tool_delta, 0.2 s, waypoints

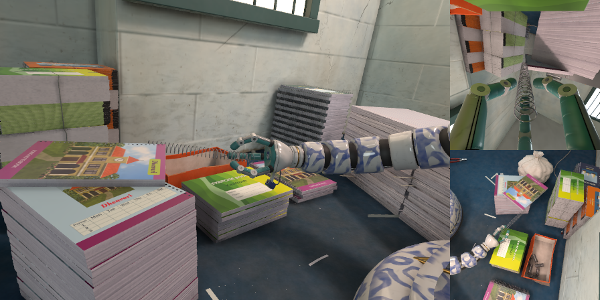R 49 255 704, -98 0 -18, 17 -38 -91, 33, tips 0 -25 146, 21 12 146, -21 12 146. Camera 480, 3 33 94, 100 -9 0

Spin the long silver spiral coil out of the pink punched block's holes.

R495502500500500500493t500505500i496498500m503498500
